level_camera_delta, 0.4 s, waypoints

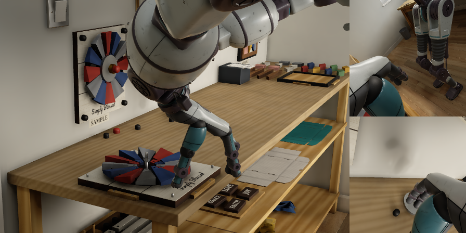R 27 469 1841, -1 100 0, -32 -1 95, 83, tips 21 7 153, 30 110 155, 5 110 154. L 75 429 1111, -1 100 0, -84 0 -55, 119, tips 21 14 152, 33 -129 154, 9 -130 154. Base. Camera 531, 1 27 96, 100 -2 0

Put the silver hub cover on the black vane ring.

R507508594502534500501t500499500i500500500m500499500 L499500500t500500500i500501500m500500500 B500500500
